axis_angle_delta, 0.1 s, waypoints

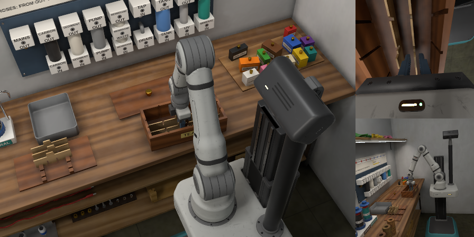R 14 -387 59, 0 0 -100, 9 100 0, 19. Base. Camera 404 638 1463, -21 -59 -78, -92 38 -3

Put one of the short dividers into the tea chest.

position: 0.0 0.0 1.5; rotation: 0.08 0.26 0.96 0.5
base: 0.0 0.0 0.0
